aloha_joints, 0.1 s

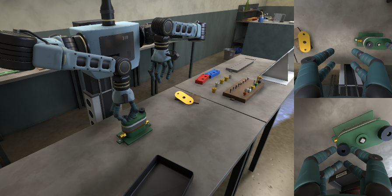R joints 114 49 -120 138 -94 73 -160, 337 -153 121, 10 -5 -99, 39 92 0, 28, tips 19 -22 130, 19 22 131, -19 8 127, -19 -8 127. L joints 94 35 -77 126 -79 101 2, 328 72 233, 0 0 -100, 0 -100 0, 38, tips 19 27 131, 19 -27 131, -19 -27 131, -19 27 131. Torso joints 734. Base. Camera 834 -503 554, -63 60 -49, 70 72 -2
[1.632, 0.613, -1.341, 2.201, -1.372, 1.755, 0.040, 0.34, 0.019, 0.027, 0.131, 0.019, -0.027, 0.131, -0.019, -0.027, 0.131, -0.019, 0.027, 0.131, 1.989, 0.849, -2.099, 2.408, -1.647, 1.272, -2.798, 0.25, 0.019, -0.022, 0.130, 0.019, 0.022, 0.131, -0.019, 0.008, 0.127, -0.019, -0.008, 0.127, 0.734, 0.000, 0.000, 0.000]

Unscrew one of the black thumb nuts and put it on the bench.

[1.633, 0.614, -1.340, 2.200, -1.372, 1.756, 0.039, 0.34, 0.019, 0.026, 0.130, 0.019, -0.028, 0.131, -0.019, -0.028, 0.131, -0.019, 0.028, 0.131, 1.981, 0.836, -2.090, 2.394, -1.605, 1.321, -2.254, 0.34, 0.019, -0.027, 0.131, 0.019, 0.027, 0.131, -0.019, 0.022, 0.131, -0.019, -0.022, 0.131, 0.734, 0.000, 0.000, 0.000]
